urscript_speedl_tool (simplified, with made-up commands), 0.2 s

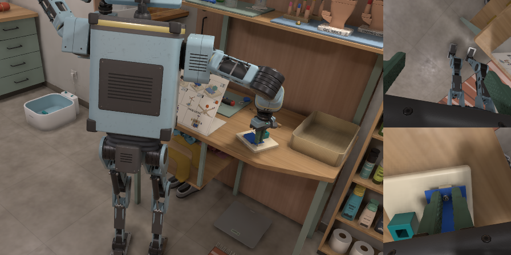R 390 848 1295, 1 100 0, -84 0 -54, 15. L -397 542 1709, 0 100 0, 99 0 -10, 110. Base. Camera 900, 4 53 85, 100 -8 0

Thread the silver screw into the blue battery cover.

right: speedl(in_tool([0.000, 0.001, 0.003, 0.00, 0.00, -0.03]), a=5)
right: rq_move(221)
left: speedl(in_tool([0.000, 0.000, 0.000, 0.00, 0.00, 0.00]), a=5)
left: rq_move(0)
set_base([0.000, 0.000, 0.00])
